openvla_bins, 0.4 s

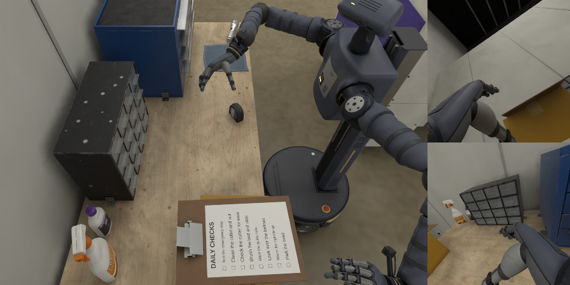R 15 -208 1102, 0 100 0, -100 0 1, 96, tips 15 -12 123, 21 105 124, 4 106 125, -12 107 122, -28 104 102. L 296 317 726, -98 -1 21, 16 60 78, 96, tips 15 12 123, 21 -102 126, 4 -106 125, -13 -107 122, -28 -105 102. Camera 962, 0 -60 -80

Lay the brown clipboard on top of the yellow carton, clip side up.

done
